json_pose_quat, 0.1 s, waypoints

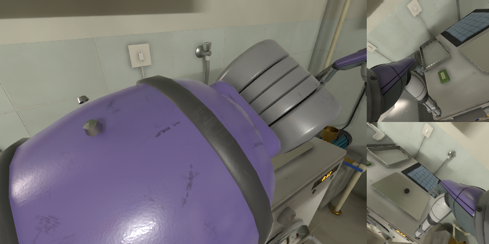R 415 -355 192, 0 0 -100, 100 0 0, 96, tips 15 -12 123, 21 106 124, 4 106 125, -13 107 122. L 475 56 124, 0 0 -100, -100 0 0, 96, tips 15 12 123, 21 -106 124, 4 -106 125, -13 -107 122. Base. Camera 301 196 376, 72 -49 -49, -58 -81 -5
{"right": {"position": [0.415, -0.355, 0.192], "rotation": [0.000, 0.707, 0.707, 0.000], "gripper": 0.096, "thumb": [0.015, -0.012, 0.123], "index": [0.021, 0.106, 0.124], "middle": [0.004, 0.106, 0.125], "ring": [-0.013, 0.107, 0.122]}, "left": {"position": [0.475, 0.056, 0.124], "rotation": [0.000, 0.707, -0.707, 0.000], "gripper": 0.096, "thumb": [0.015, 0.012, 0.123], "index": [0.021, -0.106, 0.124], "middle": [0.004, -0.106, 0.125], "ring": [-0.013, -0.107, 0.122]}, "base": [0.000, 0.000, 0.000]}

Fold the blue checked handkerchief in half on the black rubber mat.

{}
